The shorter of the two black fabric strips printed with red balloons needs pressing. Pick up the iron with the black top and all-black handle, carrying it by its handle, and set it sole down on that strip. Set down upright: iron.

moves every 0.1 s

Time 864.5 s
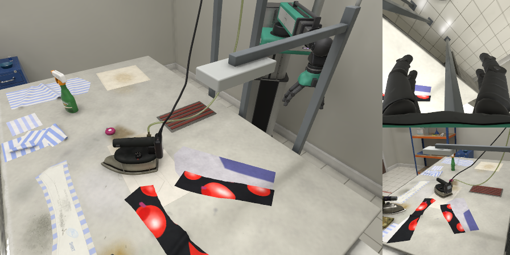C538 R624631462500600500599500484126t518426647i518574647m482574647r482426647e626570487

Rt500501500i500499500m500499500r500501500
R497500500500501501500t500509500i500491500m500491500r500509500
R493500499499503502500t500512500i500488500m500488500r500512500
R484500498498506505500t500509500i500494500m500494500r500506500
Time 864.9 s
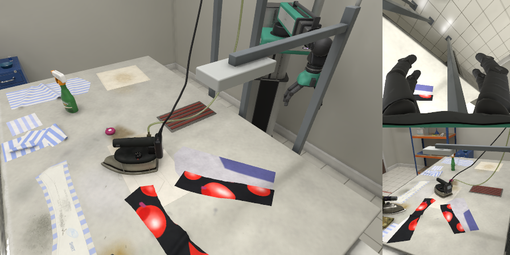C538 R622631462499600499598501482116t518434647i518566647m482566647r482434647e626570487

R473499497497510508500t500507502i500489503m500489503r500511503
R461497496495514512500t500498500i500498500m500498500r500502500
R450495495494517516500t500499499i500498499m500498499r500502499
R444492494492519518500t500500499
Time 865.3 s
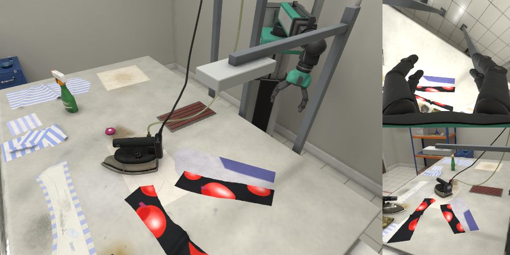C538 R602629460477597494589518458107t518437647i518560647m482560647r482440647e621570488

R443489493491519518500t500507501i500491501m500491501r500509501
R444485493490518518500t500521502i500472501m500472501r500528501
R444481493488517519500t500500499i500502500m500502500r500498500
R445478491487516520500i500509498m500509498
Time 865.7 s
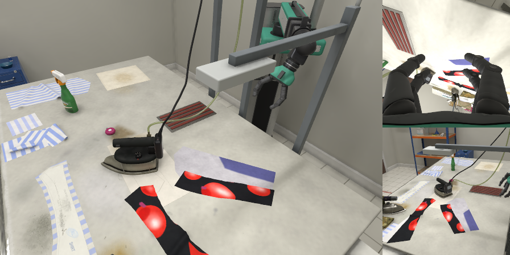C538 R576622456450586488568530433085t518447648i518548649m482548649r482452649e613569488

R446476490487515520500i500517498m500517498r500483498
R448473487486514519500
R450469486485512519500t500499500
R453466483484510520500
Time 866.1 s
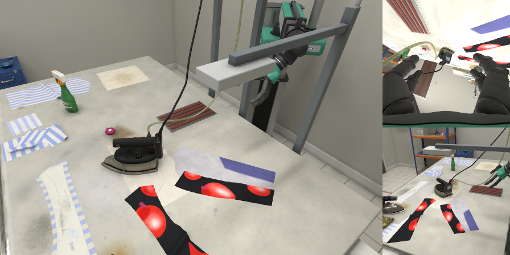C538 R553610450426566484544529415105t518439646i518561647m482561647r482439647e606569484

R456464480483509520500
R460462477483507520500
R463460473483504519500
R467459469483501519500
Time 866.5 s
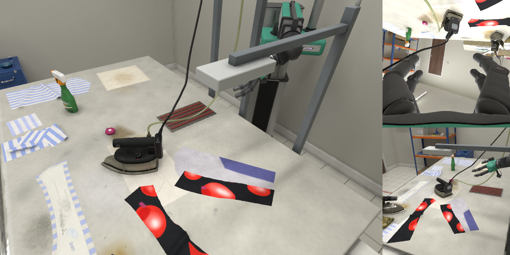C538 R535593439410538478530515406106t518439647i518561647m482561647r482439647e599569477

R472458466483499518500
R478462467485498516500
R485469470488497513500
R491478477492497509500
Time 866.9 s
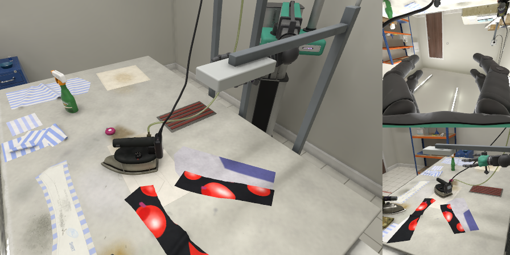C538 R527579426406516471530503405106t518439647i518561647m482561647r482439647e593569468

R495485486495498506500
R498491493497499504500
R499496497
hold
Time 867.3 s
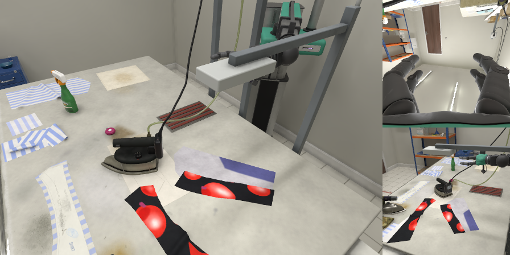C538 R526575422406509469532500405106t518439647i518561647m482561647r482439647e592569465

R500500500
hold
R500501500
R500504500e500504500
